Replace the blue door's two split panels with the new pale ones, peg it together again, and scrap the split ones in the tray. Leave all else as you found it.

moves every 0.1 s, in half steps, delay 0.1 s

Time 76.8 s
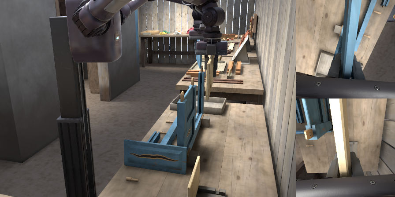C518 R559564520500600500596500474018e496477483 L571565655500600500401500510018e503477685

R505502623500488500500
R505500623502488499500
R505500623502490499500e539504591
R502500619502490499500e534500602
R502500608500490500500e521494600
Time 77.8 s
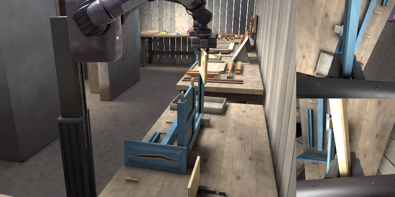C518 R562566576499600500600501490018e511477523 L571565656500600500401500510018e503477685

R495496496
hold
hold
hold
hold
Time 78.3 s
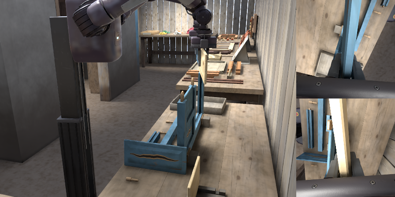C518 R562566577499600500600501490018e511477524 L571565655500600500401500510018e503477685

R497496495
hold
hold
hold
hold
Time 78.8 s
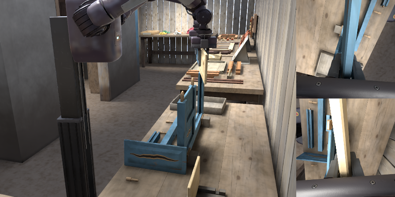C518 R562566577499600500600501490018e511477523 L571565655500600500401500510018e503477685

B500502499
B499507497
B498515494
B498524491
B497531488
B497537486
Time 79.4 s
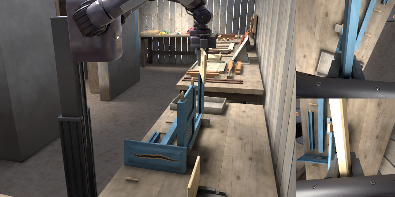C518 R562566580499600500599501489018e510477528 L572564658500600500401500512018e505477689

B496543484
B496548482
B496551480
B496553479
B495555479
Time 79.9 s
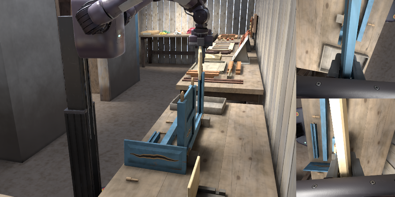C518 R562566597499600500598501482018e507477548 L577565674500600500402500518018e512477709

B495555479
B495554479
B496552480
B496549482
B496544483
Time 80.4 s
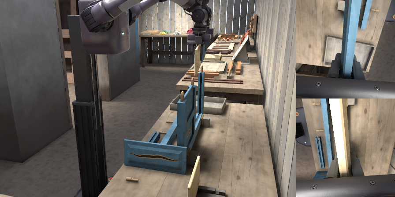C518 R563566615499600500597501475018e505477572 L584565691500600500403500526018e523477732

B496538485
B497533487
B498526490
B498518493
B499510496
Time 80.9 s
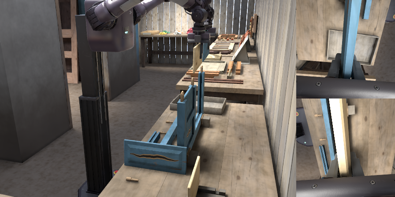C518 R566566630499600500595501469018e504477588 L591565704500600500405500532018e532477747

hold
hold
hold
R494496499
hold
